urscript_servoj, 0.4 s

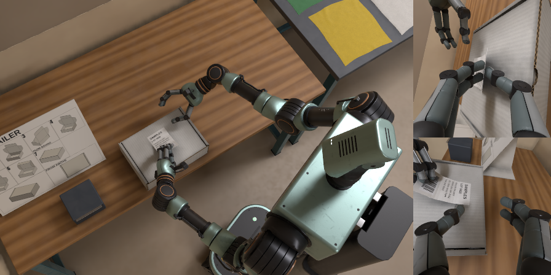R joints 28 1 55 60 -67 -8, 638 -66 939, 35 78 -52, 94 -28 20, 60, tips 0 -39 146, 12 38 147, -12 39 146. L joints 2 -3 84 56 -56 -49, 549 48 923, 53 -72 -46, -59 7 -80, 0, tips 0 11 145, 12 -3 146, -12 -4 146. Torso joints 851. Base. Camera 160 475 2476, 18 -33 -93, -79 -61 6
servoj([0.4835, 0.0216, 0.9625, 1.0495, -1.1609, -0.1356]) # right
rq_move(134) # right
set_thumb([0.000, -0.039, 0.146]) # right
set_index([0.012, 0.038, 0.147]) # right
set_middle([-0.012, 0.039, 0.146]) # right
servoj([0.0327, -0.0573, 1.4724, 0.9824, -0.9738, -0.8627]) # left
rq_move(255) # left
set_thumb([0.000, 0.011, 0.145]) # left
set_index([0.012, -0.003, 0.146]) # left
set_middle([-0.012, -0.004, 0.146]) # left
set_torso([0.851])
set_base([0.000, 0.000, 0.0000])

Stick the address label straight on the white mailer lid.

rq_move(133) # right
set_thumb([0.000, -0.038, 0.146]) # right
servoj([0.0389, -0.0617, 1.4730, 0.9499, -0.9884, -0.8312]) # left
set_thumb([0.000, 0.008, 0.143]) # left
set_index([0.012, -0.001, 0.145]) # left
set_middle([-0.012, -0.001, 0.145]) # left
set_base([0.000, 0.000, -0.0001])
